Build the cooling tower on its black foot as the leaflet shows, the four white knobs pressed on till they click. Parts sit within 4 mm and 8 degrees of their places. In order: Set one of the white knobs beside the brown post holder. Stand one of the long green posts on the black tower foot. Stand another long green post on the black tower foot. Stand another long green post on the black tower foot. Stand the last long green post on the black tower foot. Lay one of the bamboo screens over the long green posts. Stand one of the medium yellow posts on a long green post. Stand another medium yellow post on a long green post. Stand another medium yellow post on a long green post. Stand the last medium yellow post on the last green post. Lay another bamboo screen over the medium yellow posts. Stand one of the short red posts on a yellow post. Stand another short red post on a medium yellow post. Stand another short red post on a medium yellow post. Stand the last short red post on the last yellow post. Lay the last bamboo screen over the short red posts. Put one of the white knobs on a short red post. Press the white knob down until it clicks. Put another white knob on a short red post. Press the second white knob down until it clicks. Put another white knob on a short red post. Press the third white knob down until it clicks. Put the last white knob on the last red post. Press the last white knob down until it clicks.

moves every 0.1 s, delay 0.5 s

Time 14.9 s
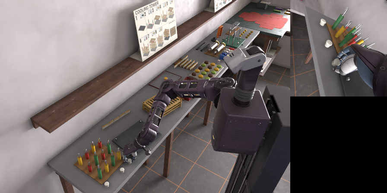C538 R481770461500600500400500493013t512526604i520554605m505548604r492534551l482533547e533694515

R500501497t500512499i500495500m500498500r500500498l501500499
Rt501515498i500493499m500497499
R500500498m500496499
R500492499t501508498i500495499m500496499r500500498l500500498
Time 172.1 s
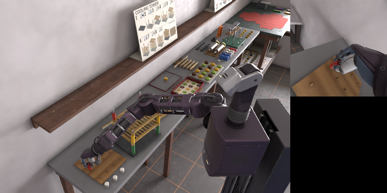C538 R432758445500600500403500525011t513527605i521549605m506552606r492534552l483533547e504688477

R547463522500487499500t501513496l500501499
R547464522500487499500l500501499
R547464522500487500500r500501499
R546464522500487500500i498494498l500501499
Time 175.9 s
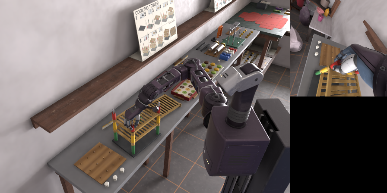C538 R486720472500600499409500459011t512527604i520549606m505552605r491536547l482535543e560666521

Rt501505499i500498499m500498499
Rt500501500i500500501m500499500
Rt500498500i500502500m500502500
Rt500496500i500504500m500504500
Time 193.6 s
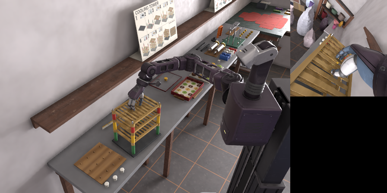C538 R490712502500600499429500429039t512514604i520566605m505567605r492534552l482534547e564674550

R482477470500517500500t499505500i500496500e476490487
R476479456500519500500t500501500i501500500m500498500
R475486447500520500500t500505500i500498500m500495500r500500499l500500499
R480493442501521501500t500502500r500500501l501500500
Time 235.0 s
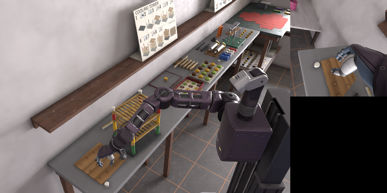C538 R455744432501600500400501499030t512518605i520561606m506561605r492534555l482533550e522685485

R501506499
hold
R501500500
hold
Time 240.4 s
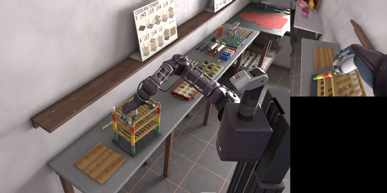C538 R483705469499600499402499482010t512527604i521548606m505550605r492535547l482535543e543665529

hold
hold
hold
hold
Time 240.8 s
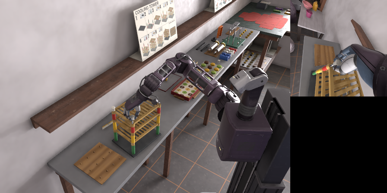C538 R485705473500600500403500476010t512527604i521548606m505550605r492535547l482535543e547665534

R501499498
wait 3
R501502498
R501504497
R501505497
R500505498
R500506498
R501507499
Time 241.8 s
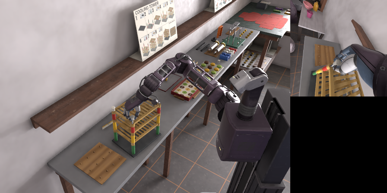C538 R485705473500600500403500476010t512527604i521548606m505550605r492535547l482535543e547665534

R501508499
R501508499
hold
R501502498
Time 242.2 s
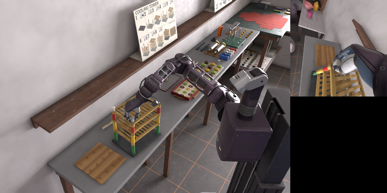C538 R485707472500600500403500476010t512527604i521548606m505550605r492535547l482535543e547666534

hold
hold
Rt501506499i499496499m500497499
Rt501500500i500500501m500499500
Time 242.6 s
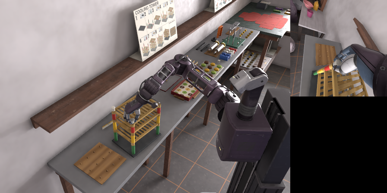C538 R485710472500600500403500476010t512527604i521548606m505550605r492535547l482535543e546668534

Rt500498500i500502500m500502500
Rt500496500i500504500m500505500
Rt500491500i500514499m500510500r500500501l500500501
Ri499513499m500510500r500499505l500500503
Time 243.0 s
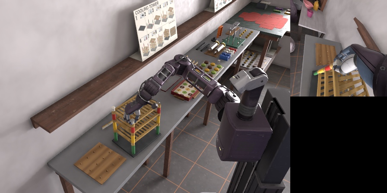C538 R485711472500600500403500476010t512527604i521548606m505550605r492535547l482535543e546668534

Rt500496500i499508499m500506500r500499504l500499503
Rl501498505
Ri500499500r500498503l501498503
Rm500499500l500500502
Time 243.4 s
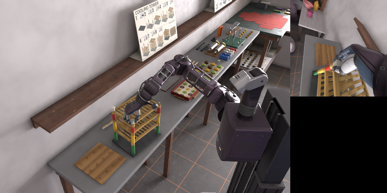C538 R485711472500600500403500476014t512524604i521550606m505552605r492535547l482535543e546668534

R501496499l500500501
R501489499r500500502l500500501
R503485500l501499502
R506485501l500500501
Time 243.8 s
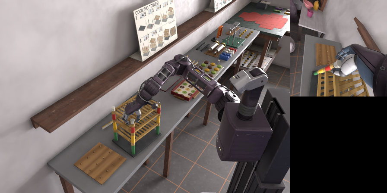C538 R485711472500600500403500476031t512518605i520562605m505561605r492534551l482534546e546668534

R510489502r500501501l500500501
R514494502
R513498502
hold
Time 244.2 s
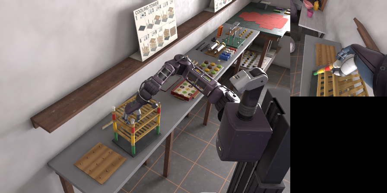C538 R485709472500600500403500476030t512518605i520561605m505560605r492532554l482533549e546667534

hold
hold
R501502499
R502504501
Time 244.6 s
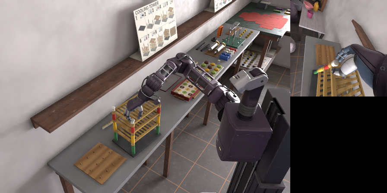C538 R489705473500600500403500476030t512518605i520561605m505560605r492533555l482533550e549666535

R502507501e503501503
R502509500
R501513499
R501516500m500501501
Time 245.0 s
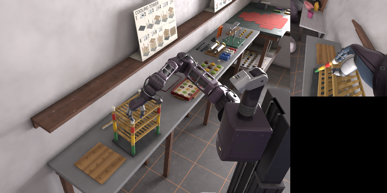C538 R490705473500600500403500476030t512518605i520561605m505560605r492534555l482533550e550666536

R500519500m500502501
R500521501
R500521501m501503502
R500521501i500502502
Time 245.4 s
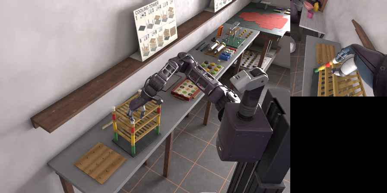C538 R491706474499600500403499476029t512518605i520560605m505560605r492534555l482533550e550666537

Rm501504503
hold
hold
R499513501i500502503m501505504
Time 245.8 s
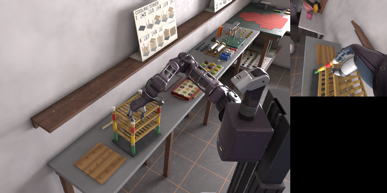C538 R491707473496600499403496476029t512518605i520559604m505559604r492534555l482533550e550667537

R499505501
R496500499i500502502
R492497498
R488499496m500503501
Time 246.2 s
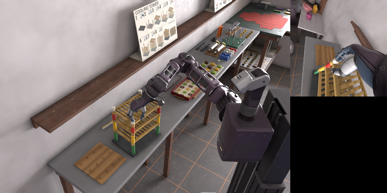C538 R491707473495600498403495476029t512518605i520560604m505559604r492534555l482533550e551667537

R486502495i500500499
R490507495i500499499m499498499
R496509497i500499499m500497498
R500508499i500499499m500497498
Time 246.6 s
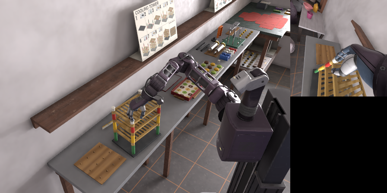C538 R490706474498600499403498476031t512518605i520561607m506561607r492534555l482533550e550667537

hold
hold
Rt500505500i500495500m500495500
hold
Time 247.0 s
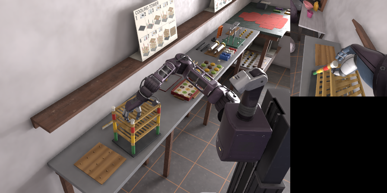C538 R486707473500600500403500476031t512518605i520561606m505563607r492534555l482533550e547667534

Rt500505500i500495500m500495500
Rt500505500i500494500m500494500
Rt500504500i500494500m500494500
Rt501500500i500494500m500494500
